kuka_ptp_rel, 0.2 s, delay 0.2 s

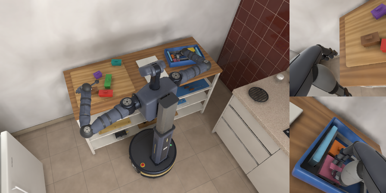R joints 94 98 -107 93 73 -40 26, 452 -625 67, 4 1 -100, 93 -38 3, 10, tips 14 34 123, 23 59 125, 7 60 124, -10 43 56, -22 42 51. L joints 88 97 -68 127 -101 77 -140, 418 414 242, 0 0 -100, -99 -15 0, 96, tips 15 12 123, 21 -106 124, 4 -106 125, -13 -107 122, -28 -104 102. Torso joints 700. Base. Camera -690 633 1572, 49 -36 -79, -58 -81 1

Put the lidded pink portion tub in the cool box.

R: PTP_REL {A1 0.10, A2 0.09, A3 0.27, A4 0.04, A5 0.15, A6 -0.34, A7 -0.23}
R: GRIP(12.1)
R: SET_thumb({thumb_x -0.9, thumb_y -14.2, thumb_z 4.5})
R: SET_index({index_x 0.8, index_y 7.8, index_z 2.2})
R: SET_middle({middle_x 0.9, middle_y 8.3, middle_z 2.8})
